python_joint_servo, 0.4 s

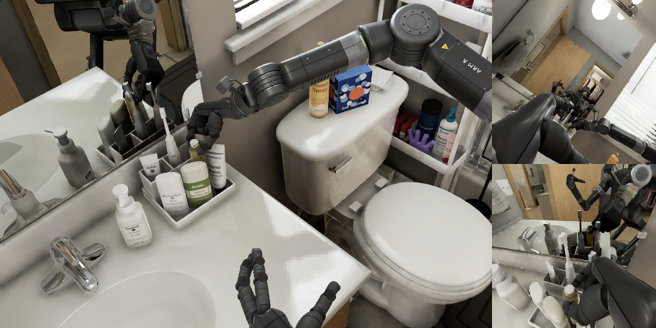R joints -55 133 53 74 79 -35 99, 725 -355 967, 45 46 -77, 69 -72 -3, 12, tips 16 27 124, 15 64 125, 7 44 64, -9 41 58, -21 41 52. L joints 51 18 -7 103 -88 60 -142, 521 60 1118, -22 -97 -6, -91 23 -34, 96, tips 15 12 123, 21 -106 124, 4 -106 125, -13 -107 122, -28 -104 102. Torso joints 196. Camera 528 419 1720, 8 -69 -72, -100 -3 -8
right.servo_j([-0.968, 2.314, 0.924, 1.288, 1.384, -0.616, 1.720])
right.gripper.move(0.012)
right.move_thumb(0.016, 0.027, 0.124)
right.move_index(0.015, 0.064, 0.125)
right.move_middle(0.007, 0.044, 0.064)
right.move_ring(-0.009, 0.041, 0.058)
right.move_little(-0.021, 0.041, 0.052)
left.servo_j([0.893, 0.316, -0.117, 1.803, -1.530, 1.040, -2.473])
left.gripper.move(0.096)
left.move_thumb(0.015, 0.012, 0.123)
left.move_index(0.021, -0.106, 0.124)
left.move_middle(0.004, -0.106, 0.125)
left.move_ring(-0.013, -0.107, 0.122)
left.move_little(-0.028, -0.104, 0.102)
torso.move(0.196)

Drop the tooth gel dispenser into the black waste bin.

right.servo_j([-0.923, 2.326, 0.946, 1.256, 1.463, -0.672, 1.640])
right.gripper.move(0.000)
right.move_thumb(0.017, 0.048, 0.118)
right.move_index(0.018, 0.045, 0.118)
right.move_middle(0.007, 0.045, 0.063)
right.move_ring(-0.010, 0.043, 0.056)
left.servo_j([0.893, 0.317, -0.116, 1.804, -1.530, 1.040, -2.472])
